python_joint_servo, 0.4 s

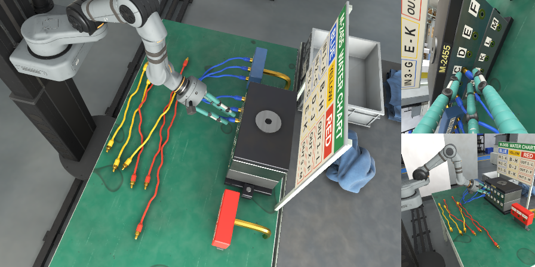R joints -24 46 50 125 -5 -62 -131, 730 -47 157, 84 -1 -54, -28 -86 -42, 33. Torso joints 830. Base. Camera 717 -647 1081, -6 48 -88, 97 23 6
arm.servo_j([-0.427, 0.799, 0.875, 2.182, -0.083, -1.085, -2.287])
arm.gripper.move(0.033)
torso.move(0.830)
base.move(0.000, 0.000, 0.000)

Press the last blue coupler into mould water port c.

arm.servo_j([-0.421, 0.781, 0.918, 2.129, -0.077, -1.080, -2.285])
